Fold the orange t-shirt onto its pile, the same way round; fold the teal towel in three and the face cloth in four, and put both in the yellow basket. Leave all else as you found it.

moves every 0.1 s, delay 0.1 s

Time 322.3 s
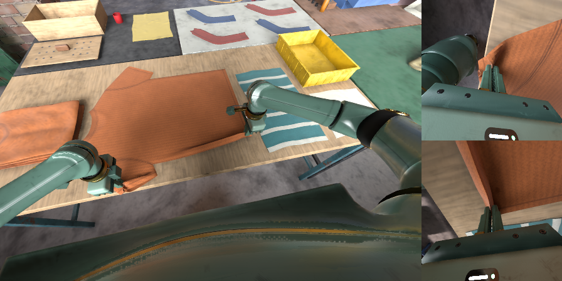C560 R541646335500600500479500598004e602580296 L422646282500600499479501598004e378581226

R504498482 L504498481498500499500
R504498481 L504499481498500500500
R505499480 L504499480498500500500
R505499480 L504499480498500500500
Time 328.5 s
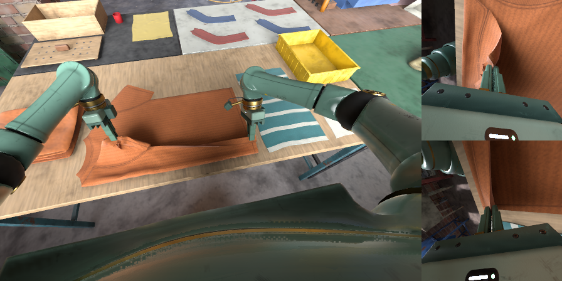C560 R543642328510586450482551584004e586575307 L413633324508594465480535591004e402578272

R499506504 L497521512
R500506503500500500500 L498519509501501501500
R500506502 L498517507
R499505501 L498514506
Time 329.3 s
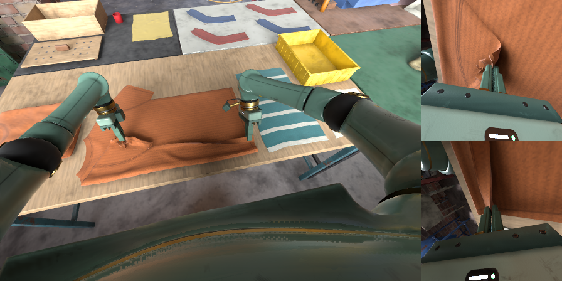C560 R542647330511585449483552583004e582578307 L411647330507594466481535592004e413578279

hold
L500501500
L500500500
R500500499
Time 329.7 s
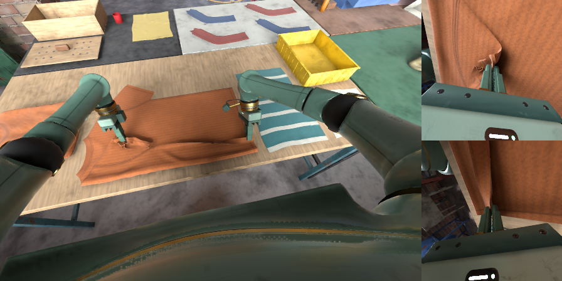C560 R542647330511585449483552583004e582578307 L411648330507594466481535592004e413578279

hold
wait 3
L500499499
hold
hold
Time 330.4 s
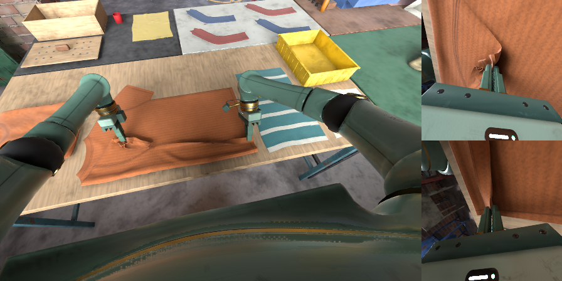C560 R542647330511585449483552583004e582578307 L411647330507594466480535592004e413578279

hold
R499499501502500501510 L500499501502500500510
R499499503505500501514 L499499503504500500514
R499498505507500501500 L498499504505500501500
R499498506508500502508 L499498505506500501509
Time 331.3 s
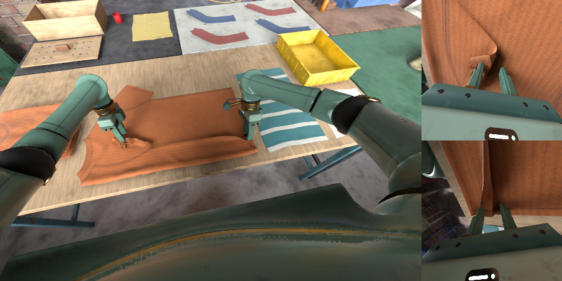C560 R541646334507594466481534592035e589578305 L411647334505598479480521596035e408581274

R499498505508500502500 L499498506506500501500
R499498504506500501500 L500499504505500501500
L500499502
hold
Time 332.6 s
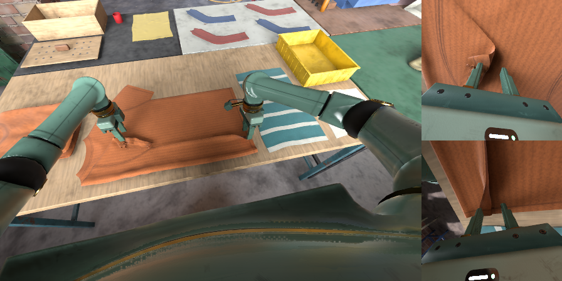C560 R541646335504598480480520596040e595578301 L411646333503599489479511597040e402584267

R500502499509500502500 L501502492505500501500
R500502501509500502500 L501503497505501501500
R499501503508500502500 L500503502504501501500
R499502504507500502500 L499504505504500501500
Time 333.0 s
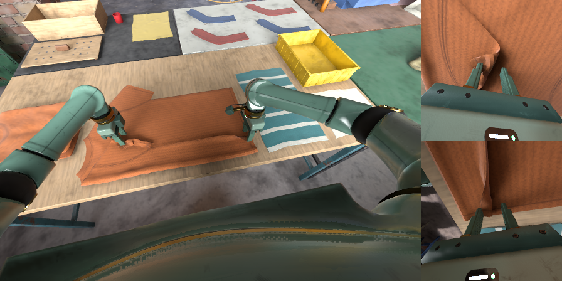C560 R541647335502600493479507598040e599579298 L411647331501600496479504598040e399586262

R499501505506500501500 L498503508504500501500
R499501507504499501500 L498501510505500501500
R499500508 L498499513505500501500
R498500509501500500500 L497499515505500501500
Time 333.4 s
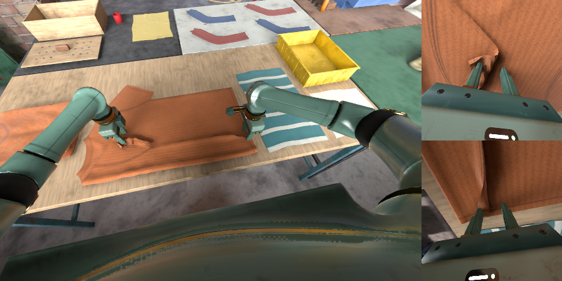C560 R541648338500600500478500598040e599580298 L410648334499600502479498598040e400587263

R497500510 L496499517505500501500
R497500511 L497498517506500501500
R497499510 L497498517506500501500
R498499509 L496498516506500501500
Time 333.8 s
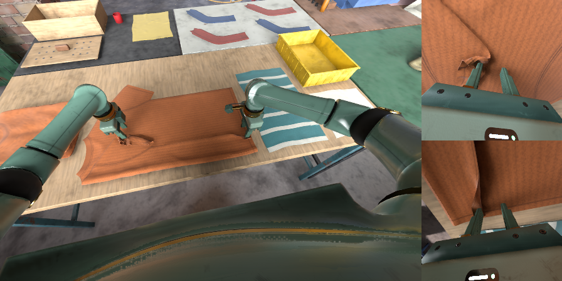C560 R540648342500600500479500598040e596580300 L409648341498600509479491597040e402586265

R499500508 L496498516507500501500
R498500508 L497498516507500502500
R498499507 L497498516507500502500
R498499507 L497497516507500502500
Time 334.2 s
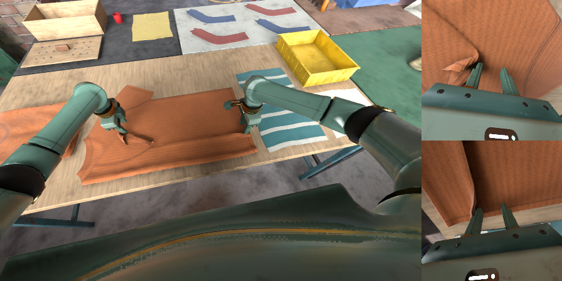C560 R539648345500600500479500598040e594580301 L408647348496598518480482596040e403585267

R499499507 L496497515506500501500
R499498507 L497497514506500501500
R499498507 L498496513506500501500
R498496507 L499494510504500501500
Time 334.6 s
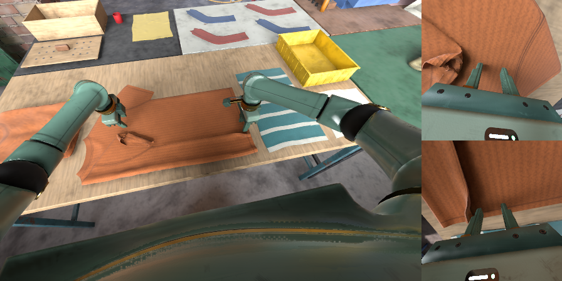C560 R538648348500600500479500598040e592580302 L406646354494596526480473594040e404584268

R498492507 L498490509
R498487508 L498486507
R498483508 L498483506
R499482507 L499482505
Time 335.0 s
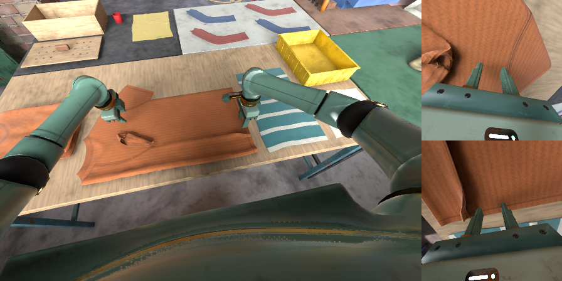C560 R537644352500600501479499598040e590578304 L406642358494596529480471594040e405582271

R499484505 L499485504
R499489503 L500489502
L500495500
hold
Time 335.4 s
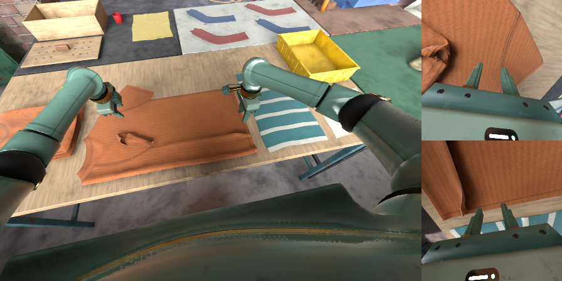C560 R537639354500600501479499598040e590576306 L405637360494596529480471594040e404581272

R500500500
hold
hold
B502500499
B506500499
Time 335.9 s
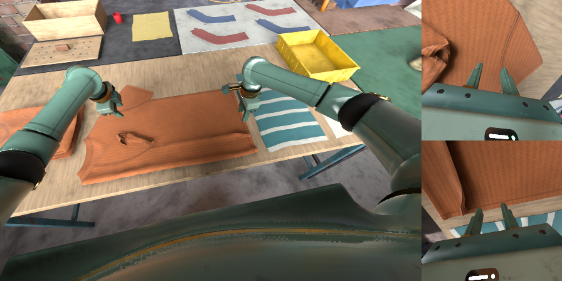C560 R537639354500600501479499598040e590576306 L405636360494596529480471594040e404581272

B509501498
B511501497
B513501496
B516501496
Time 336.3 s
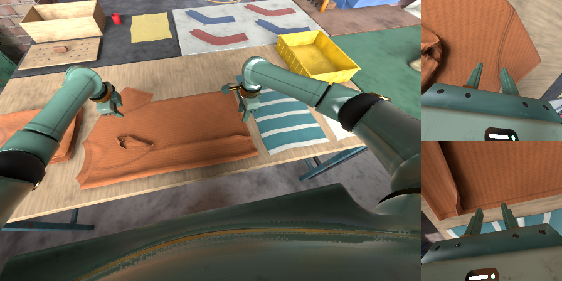C560 R537639354500600501479499598040e590576306 L405637359494596529480471594040e404581272

B519501495
B521501494
B522502494
B524502493
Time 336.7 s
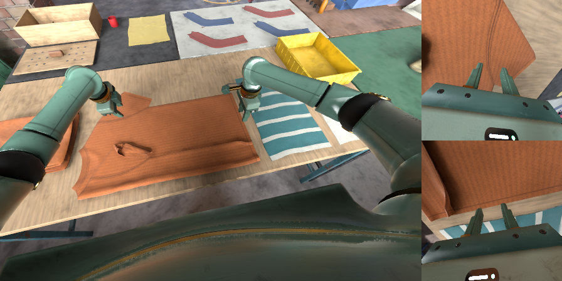C560 R537639354500600501479499598040e590576305 L405637359494596529480471594040e404581271

B525502493
B526502493
B527502493
B527502493
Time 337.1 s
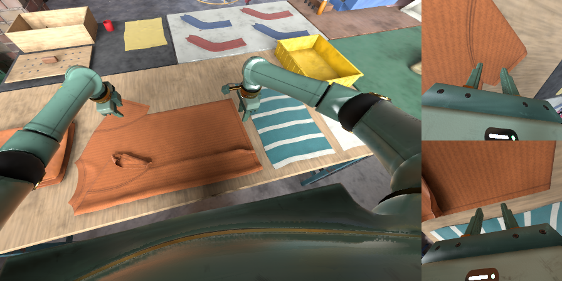C560 R537639354500600501479499598040e590576306 L405637359494596529480471594040e404581272

B527502493
B526501493
B525501493
B524502493
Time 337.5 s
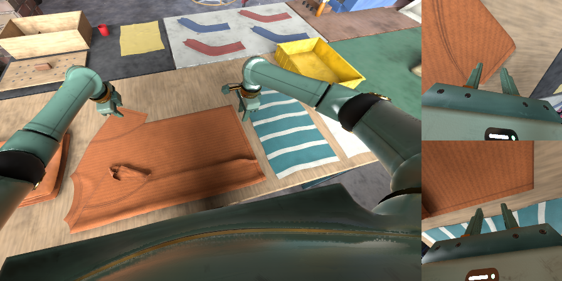C560 R537639354500600501479499598040e590576305 L405637359494596528480471594040e404581271

B523502493
B521501494
B519501495
R501499499 B517501496
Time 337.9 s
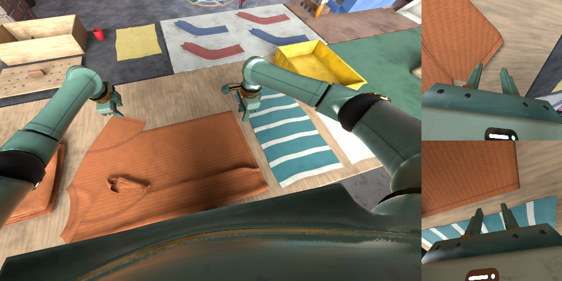C560 R537639354500600501479500598040e590576305 L405637359494596528480471594040e404580271

B515501496
B512501497
B510501497
B507501498
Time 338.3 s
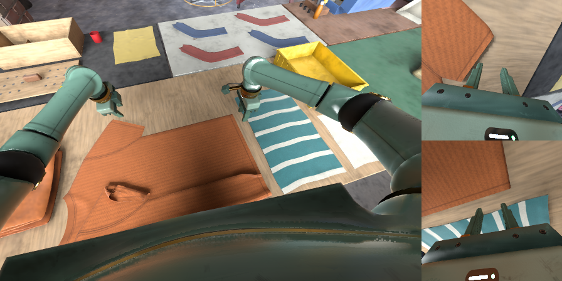C560 R537639354500600501479500598040e590576305 L405637359494596528480471594040e404581272

hold
hold
hold
hold
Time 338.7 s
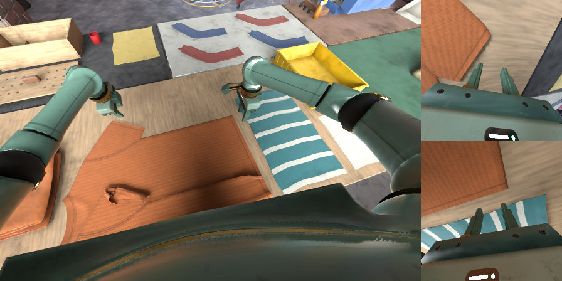C560 R537639354500600501479499598040e590576306 L405636360494596529480471594040e404581272

hold
R497500501 L498500497499502500500
R494500501500499500497 L495501493497505500497
R490501502500498500500 L492503490495508500500
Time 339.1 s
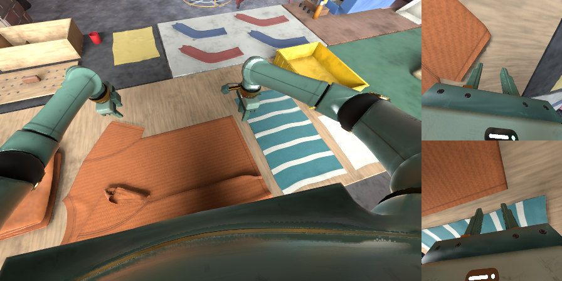C560 R536639354500600500478500598037e589576306 L404637358495596527484472595037e403580271

R489502504500498500500 L490504488493510500500
R488504504500498500500 L489505487492511500500
R488505503500497500496 L490505487492512500497
R489505503500497500500 L491506488492513500500
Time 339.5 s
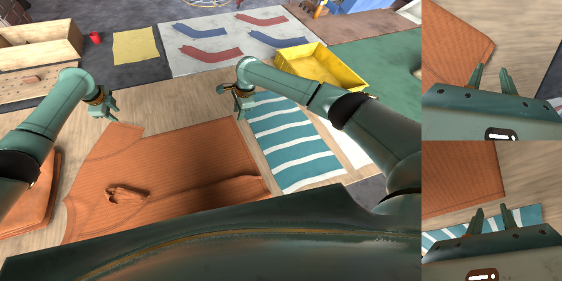C560 R531640356500600500475500597033e584577307 L400639353498598517499483598034e402579272

R491505503500497500500 L491507489492513500500
R492506502 L492508491491512500500
R493507501500498500497 L493508492492512501496
R495507500500498500500 L495507494493511501500
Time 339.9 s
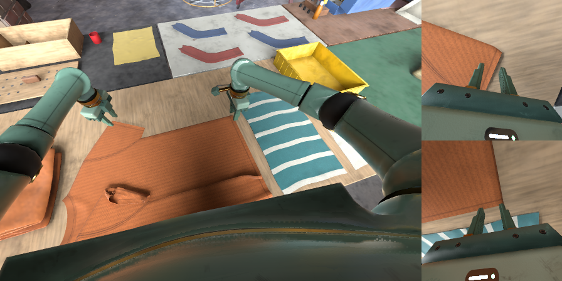C560 R527643357500600500472500596030e579578308 L397642349500600506517494598030e405576275

R497507499500498500500 L496508494494509500500
R498508499 L496508497
R498509499 L497509498
R499507499 L498508499500500501500
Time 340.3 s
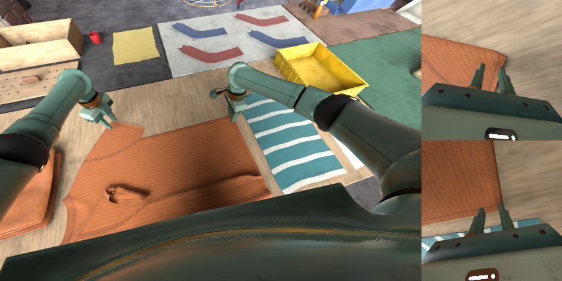C560 R526647357500600499470501595030e577579308 L395646348501600500525500597030e409574279

R500505499 L499506499
hold
R500501500
L500500500
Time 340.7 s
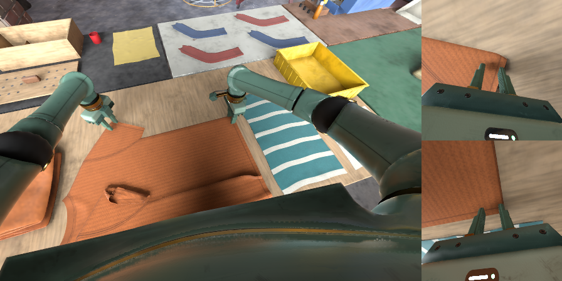C560 R526648357500600499470501595030e577580307 L395648348500600500525500597030e410574279

hold
hold
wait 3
R501499499
hold
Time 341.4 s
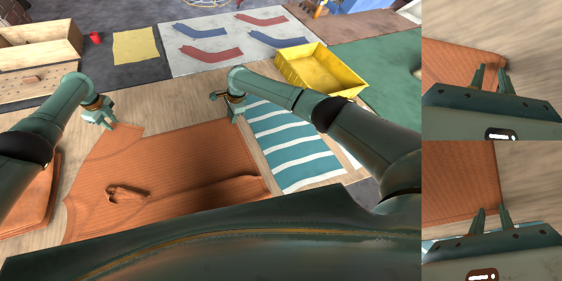C560 R526648357500600500470500595030e577580307 L395648348500600500525500597030e410574280

R500499499
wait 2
R500501500 L500501499
R500505500 L500505498
R500507500 L500507498
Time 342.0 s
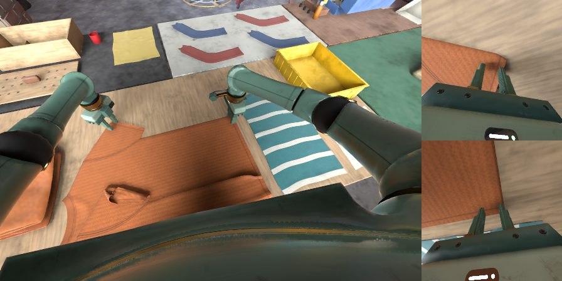C560 R526649357500600500470500595030e577580307 L395649348500600500525500597030e410575280

R500506499 L500506498
R500504499 L500503499
R500503499 L500503499
R500504500
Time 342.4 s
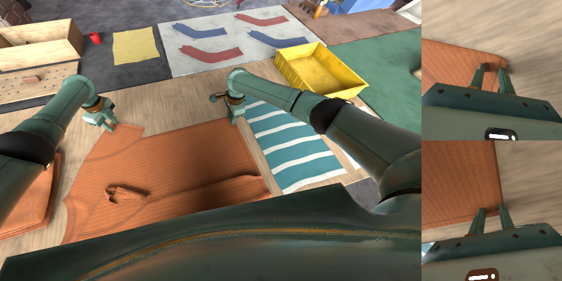C560 R526651357500600500470500595030e576581307 L395650348500600500525500597030e411575280

hold
R500503499
hold
R500502499500500500495 L500503499500500500495
R501503498 L500503497
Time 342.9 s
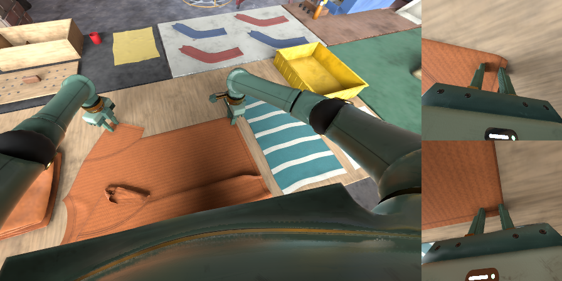C560 R526651357500600500470500595030e576581307 L395650348500600500525500597030e411575280

R501503497500500500490 L499502496499500500490
R501503497 L499503496
R501503497500500500496 L499503496499500500490
R501502496 L499502496500500500496
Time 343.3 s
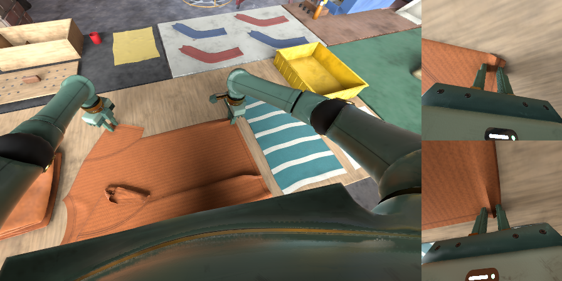C560 R526651356500600500470500595017e577581307 L395650347500600500525500597020e410576279

R501503496500500500495 L499502496500500500490
R502503496 L499503495499500500490
R502503496500500500496 L499503495499500500497
R502503496 L499503495
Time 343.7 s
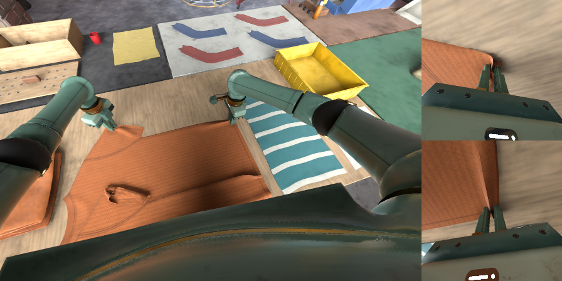C560 R527651355500600500470500595006e578582306 L394650346500600500525500597006e408577277

R501502497 L499503496
R501503497 L499502496
L499503496499500500495
hold
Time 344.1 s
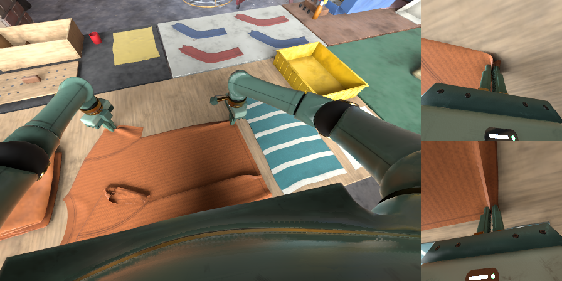C560 R527651354500600501470499595006e579582306 L394650345500600500525500597003e407578276

R501502498
hold
R501503499
hold
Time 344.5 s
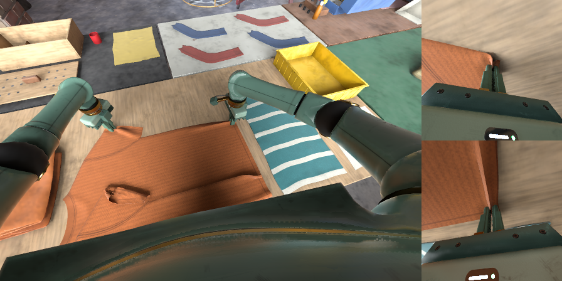C560 R527651354500600500470500595006e579582306 L394650345500600500525500597003e407578276

L500502499
hold
L500503499
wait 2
R501502499 L500502498
R501501499 L500501498
R501499499 L500498498
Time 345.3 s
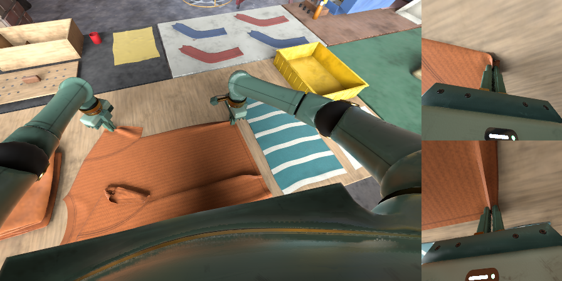C560 R527651354500600500470500595006e579582306 L394650345500600500525500597003e406578275

R501497499 L500495498
R501495498 L501491497
R501493498 L501487495
R501492497 L502484492
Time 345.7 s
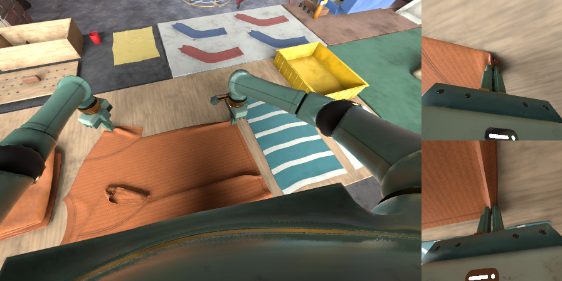C560 R528649353500600500470500595006e580581306 L394647343500600500525500597003e404579273

R501491497 L503482490
R501491496 L504481488
R502491495501500501500 L505480486500499499500
R502491493502500501500 L505479484500498499500
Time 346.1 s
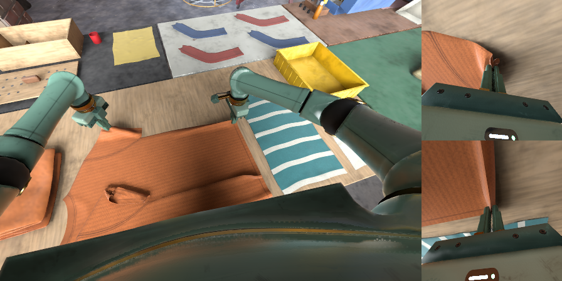C560 R528645352500600501470499595006e583580306 L396639339499600500524500597003e397580266

R502491492503500501500 L506478482500497499500
R503492492504500501500 L506479479499496500500
R503493492504500501500 L507480477499495500500
R503493491504500502500 L508481475499493499500
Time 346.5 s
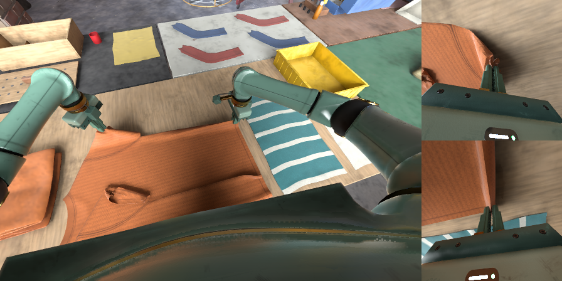C560 R529642349498600506470493595006e589579304 L398630331499600501519499598003e390579259

R503493490505500502500 L508482473500492499500
R504493490506500502500 L509483472500490499500
R504494490506500502500 L510484471500489500500
R503495489506500502500 L510487470499489500500
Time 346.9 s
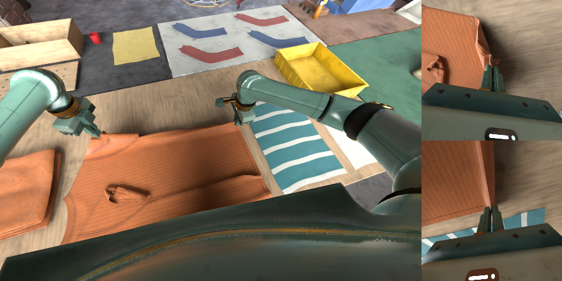C560 R530639345495599514470485594006e595579301 L402623320499600502506498600003e382576250

R504496488507500502500 L510489468499488499500
R504496488507500502500 L510491468499487499500
R504496488507500503500 L510492467500486499500
R504497488507500502500 L510495467500486500500
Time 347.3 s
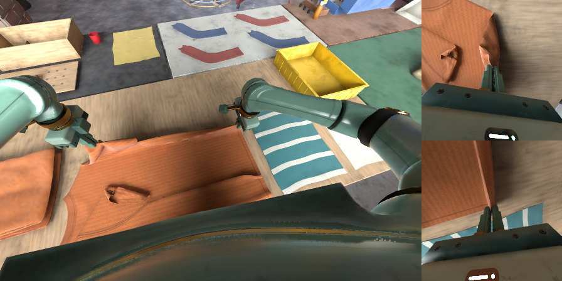C560 R532638340492597524471474592006e601579297 L406619307499600502488498599003e376572241

R504498488507500502500 L511497466500486500500
R504499488508500502500 L511500466499485499500
R504499488508500503500 L510501467499485499500
R504500488507500503500 L510504468500485500500
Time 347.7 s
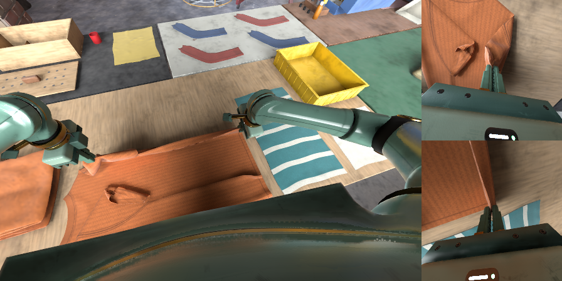C560 R533637335489593535472463589006e607580292 L410619293499600502468498595003e372567232

R504501488507500502500 L511506468500486500500
R504502489507500502500 L511508469500486500500
R503502489507500502500 L510510470500486499500
R504503489506500502500 L509512471500486500500
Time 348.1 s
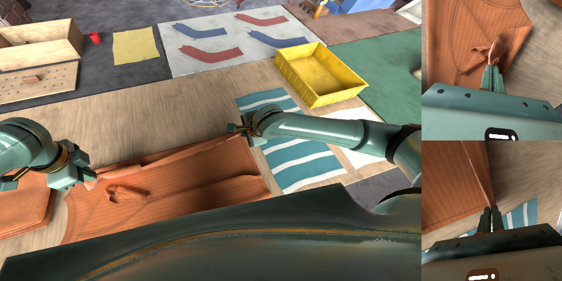C560 R535638331486589544473454585006e611581286 L415622280498600502450497586003e369564224

R503503489506500502500 L508513472500487500500
R503504491505500502500 L508515474500488500500
R503505491505500502500 L508516476500489500500
R503505492504500501500 L507517478500490500500
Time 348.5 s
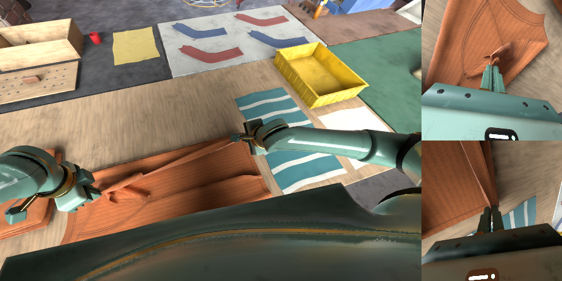C560 R536639327483585551475447581006e614582282 L418629269498600502435497576003e369563218

R502505492504500501500 L507518479500491500500
R502506493503500501500 L506518482501492500500
R502507494502500501500 L506518484501493500500
R502507495 L504517487500495500500
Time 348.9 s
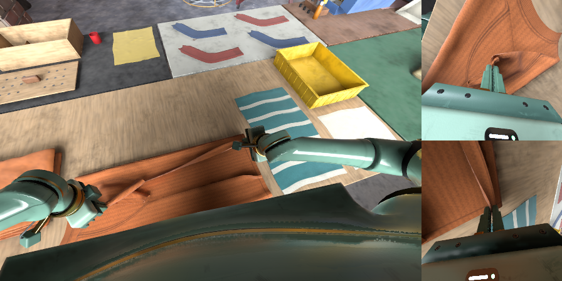C560 R537642324482582554475443578006e616583279 L421636262497600503427496568003e369564214

R502506496501500500500 L503516489500496500500
R501506497 L503515492500497500500
R501505498 L503513493
R501505498 L501511495
